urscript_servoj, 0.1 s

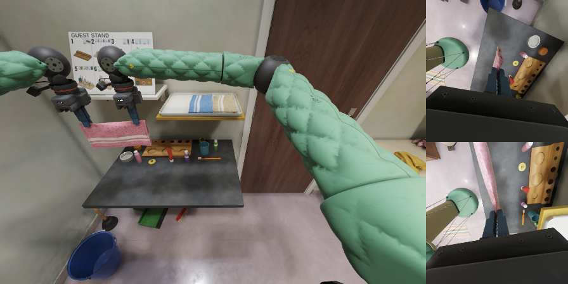R joints 102 7 -88 91 -79 93 -5, 701 224 423, 0 0 -100, 100 -2 0, 4. L joints 111 66 -99 110 101 -96 -47, 705 408 423, 1 0 -100, 100 -3 1, 4. Torso joints 737. Base. Head -9 37. Camera 151 -6 709, 78 -12 -61, -15 -99 1
servoj([1.7826, 0.1263, -1.5337, 1.5839, -1.3715, 1.6237, -0.0793]) # right
rq_move(245) # right
servoj([1.9433, 1.1483, -1.7299, 1.9216, 1.7579, -1.6805, -0.8280]) # left
rq_move(245) # left
set_torso([0.737])
set_base([0.000, 0.000, 0.0000])
set_head([-0.1491, 0.6501])

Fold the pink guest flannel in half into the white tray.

servoj([1.7917, 0.1304, -1.5275, 1.5819, -1.3603, 1.6387, -0.0917]) # right
rq_move(255) # right
servoj([1.9590, 1.1413, -1.7331, 1.9197, 1.7742, -1.6895, -0.8141]) # left
rq_move(255) # left
set_base([0.000, 0.000, -0.0001])
